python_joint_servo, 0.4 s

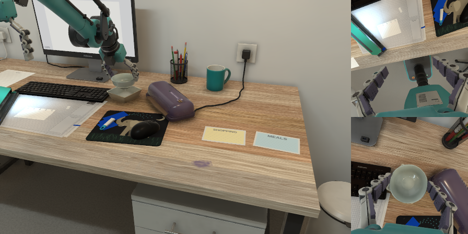R joints -5 70 124 -3 61 6, 856 -115 92, 49 -1 -87, 0 -100 1, 96. L joints -15 20 126 0 90 15, 503 56 263, 0 0 -100, 0 -100 0, 116. Torso joints 182. Camera -147 -625 520, 84 25 -49, 28 -96 -1
right.servo_j([-0.093, 1.216, 2.169, -0.058, 1.061, 0.106])
right.gripper.move(0.096)
left.servo_j([-0.255, 0.344, 2.196, -0.002, 1.568, 0.255])
left.gripper.move(0.116)
torso.move(0.182)

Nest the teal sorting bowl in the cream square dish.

right.servo_j([-0.093, 1.300, 2.216, -0.059, 1.061, 0.107])
right.gripper.move(0.087)
left.servo_j([-0.256, 0.344, 2.197, -0.002, 1.568, 0.256])
